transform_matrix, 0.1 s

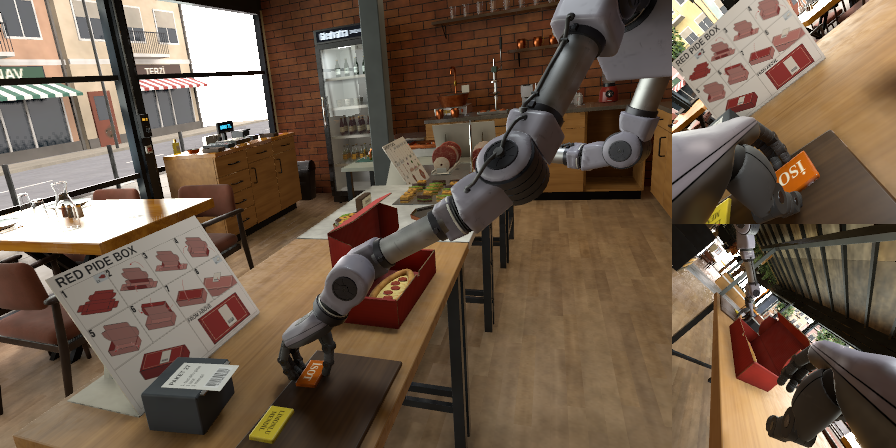R 497 -47 926, 30 48 -82, 9 84 53, 40, tips 15 20 124, 23 74 125, 5 74 125, -11 40 66, -27 37 59. L 367 689 825, 0 0 -100, -89 -46 0, 37, tips 15 -19 124, 23 -71 125, 5 -72 125, -13 -70 122, -32 -67 109. Base. Camera -318 1161 1339, 74 -62 -27, -66 -74 -11
right matrix: -0.949 0.093 0.301 0.497 0.235 0.844 0.483 -0.047 -0.209 0.529 -0.823 0.926; gripper: 0.040; thumb: 0.015 0.020 0.124; index: 0.023 0.074 0.125; middle: 0.005 0.074 0.125; ring: -0.011 0.040 0.066; little: -0.027 0.037 0.059
left matrix: 0.464 -0.886 0.003 0.367 -0.886 -0.464 -0.001 0.689 0.002 -0.002 -1.000 0.825; gripper: 0.037; thumb: 0.015 -0.019 0.124; index: 0.023 -0.071 0.125; middle: 0.005 -0.072 0.125; ring: -0.013 -0.070 0.122; little: -0.032 -0.067 0.109
base: 0.000 0.000 0.000

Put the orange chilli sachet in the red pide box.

left matrix: 0.463 -0.886 0.003 0.367 -0.886 -0.463 -0.001 0.689 0.002 -0.002 -1.000 0.828; gripper: 0.022; thumb: 0.016 -0.030 0.123; index: 0.023 -0.066 0.124; middle: 0.005 -0.069 0.124; ring: -0.013 -0.069 0.121; little: -0.033 -0.066 0.109
